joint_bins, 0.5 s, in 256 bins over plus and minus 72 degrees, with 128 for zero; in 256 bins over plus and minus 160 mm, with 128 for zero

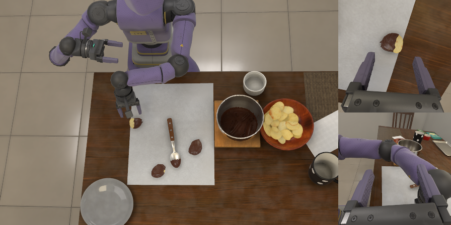R joints 65 47 -5 128 -60 63 -23, 308 -64 288, 11 99 -7, 96 -9 26, 68. L joints 104 3 -76 78 -112 103 80, 459 -38 86, 33 9 -94, 17 -98 -4, 60. Torso joints 164. Camera 1113 272 1762, -36 -9 -93, -4 100 -8

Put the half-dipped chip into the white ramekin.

127 128 128 128 128 128 128 255 130 127 123 128 129 127 132 225 129
